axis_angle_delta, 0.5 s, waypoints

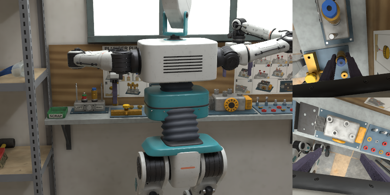R 311 -401 221, 0 0 -100, 0 -100 0, 128. L 519 224 57, 0 0 -100, 99 -13 0, 32. Base. Camera -1679 457 631, 95 -18 -25, -19 -98 -1

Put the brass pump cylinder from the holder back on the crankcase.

right position: 0.0 0.0 0.0
left position: 0.1 0.9 13.2; gripper: 0.0
base: 0.0 0.0 0.0
